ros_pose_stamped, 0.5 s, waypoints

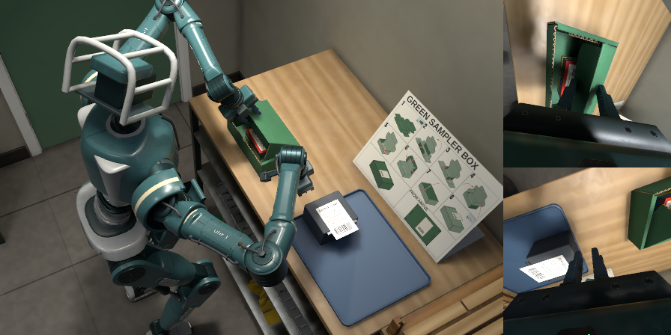R 426 -260 138, 28 11 -95, 4 99 13, 18. L 429 43 132, 52 1 -85, 85 1 52, 38. Base. Camera -161 -985 1490, 30 51 -81, 88 -47 3
right_pose: {position: {x: 0.4255, y: -0.2595, z: 0.1378}, orientation: {x: 0.029, y: 0.988, z: 0.060, w: 0.139}}
right_gripper: {position: 0.0182}
left_pose: {position: {x: 0.4294, y: 0.0431, z: 0.1321}, orientation: {x: 0.676, y: 0.685, z: 0.194, w: 0.188}}
left_gripper: {position: 0.0376}
base: {forward: 0.0000, left: 0.0000, turn_left: 0.000}

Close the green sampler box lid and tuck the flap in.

right_pose: {position: {x: 0.4575, y: -0.3745, z: 0.1427}, orientation: {x: 0.018, y: 0.991, z: 0.107, w: 0.072}}
right_gripper: {position: 0.0372}
left_pose: {position: {x: 0.4092, y: 0.0432, z: 0.1046}, orientation: {x: 0.671, y: 0.685, z: 0.202, w: 0.199}}
left_gripper: {position: 0.0530}
base: {forward: -0.0001, left: -0.0001, turn_left: 0.000}
